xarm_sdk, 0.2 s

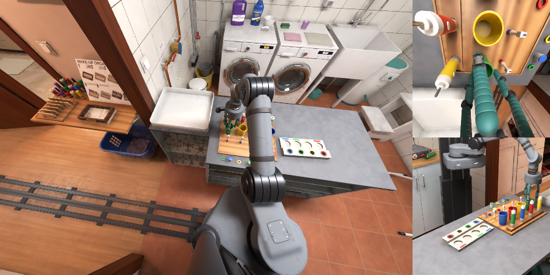R 512 380 76, -1 0 -100, -26 -97 0, 65. Base. Camera -5 207 839, 41 29 -87, 57 -82 0
arm.set_servo_cartesian([512.4, 380.5, 75.7, 179.8, 0.3, -14.8])
arm.set_gripper_position(432)
base.move(0.0, 0.0, 0.0)

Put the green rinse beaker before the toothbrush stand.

arm.set_servo_cartesian([512.6, 380.7, 75.0, 180.0, 0.2, -14.8])
